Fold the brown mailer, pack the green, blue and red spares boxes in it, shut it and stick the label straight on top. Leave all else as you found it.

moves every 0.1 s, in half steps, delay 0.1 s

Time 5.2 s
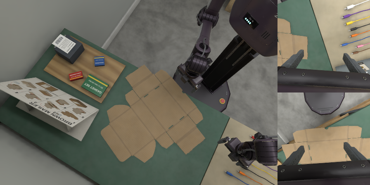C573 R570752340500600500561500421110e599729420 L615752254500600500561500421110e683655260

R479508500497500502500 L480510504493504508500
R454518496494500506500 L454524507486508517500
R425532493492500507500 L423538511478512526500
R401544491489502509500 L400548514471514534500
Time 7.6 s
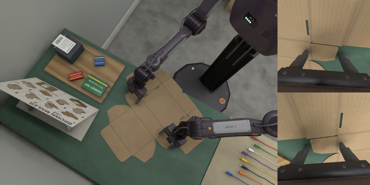C573 R503792331475594475561495421085e580724407 L549792271469594484561506421085e633685277

Le522536506
Le526542510
Le526542513
Le524540514
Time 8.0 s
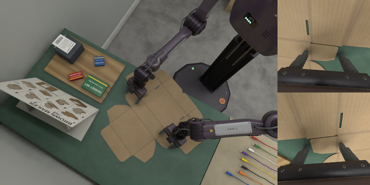C573 R503792331475594475561495421085e580724407 L549792270470594483561506421085e636690278

Le523540517
Le522540520
Le522540522
Le518538524
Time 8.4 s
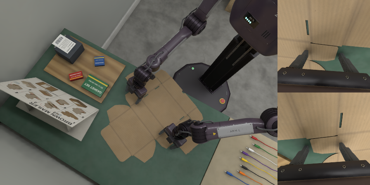C573 R503792331475594475561495421085e580724407 L549792270469594483561505421085e641698281

Le516536525
Le516536528
Le515536531
Le514534533
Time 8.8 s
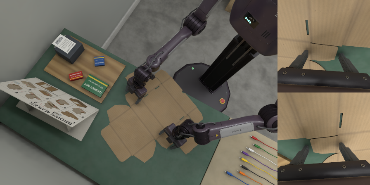C573 R503792331475594475560495421085e580724407 L549792270470594483561505421085e645706286

Le510532534
hold
hold
hold
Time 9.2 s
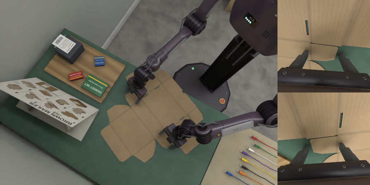C573 R503792331475594475560495421085e580724407 L549792270469594483561505421085e647711292

Re492498502
Re477496513
R501512502e466492521
Re460488522
